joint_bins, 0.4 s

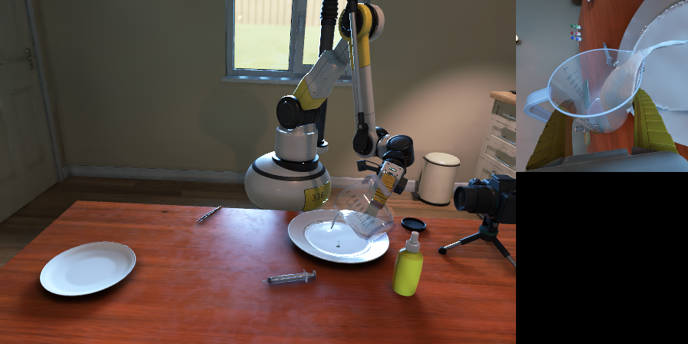R joints 4 37 165 -64 73 -25, 503 -257 110, 22 -88 -43, -39 32 -86, 100. Torso joints 8. Camera 898 -1000 545, -68 63 -37, 67 74 3

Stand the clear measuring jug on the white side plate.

129 125 114 139 140 102 209 128
